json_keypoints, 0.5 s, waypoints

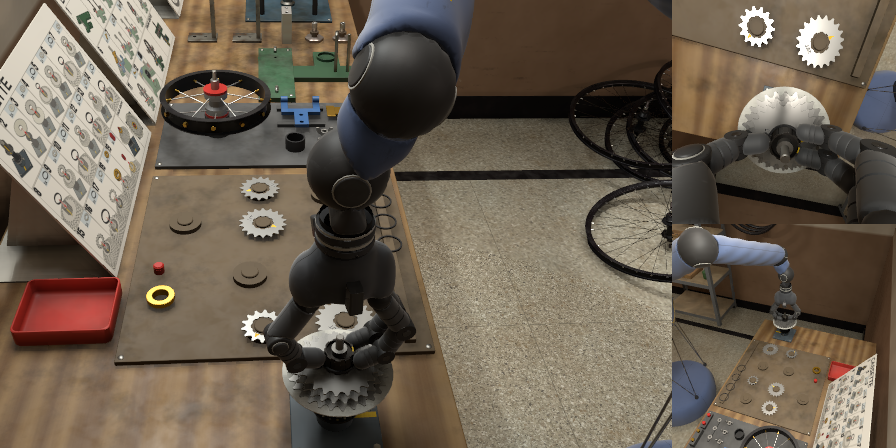R 734 -447 106, -1 0 -100, -87 49 1, 29, tips 0 -28 158, 15 23 160, -15 24 160. Base. Camera 1137 -88 728, -58 -53 -62, -70 71 4
{"arm": {"points": [735.6, -447.4, 226.4, 755.5, -459.0, 106.1, 713.1, -435.2, 106.7], "thumb": [0.0, -27.5, 158.4], "index": [15.2, 23.2, 160.1], "middle": [-15.2, 23.8, 159.7]}, "base": [0.0, 0.0, 0.000]}

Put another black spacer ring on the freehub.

{"arm": {"points": [735.0, -447.5, 221.6, 753.5, -458.2, 101.4, 714.0, -436.0, 101.9], "thumb": [0.0, -26.6, 158.4], "index": [15.2, 21.4, 159.7], "middle": [-15.2, 22.8, 158.7]}}
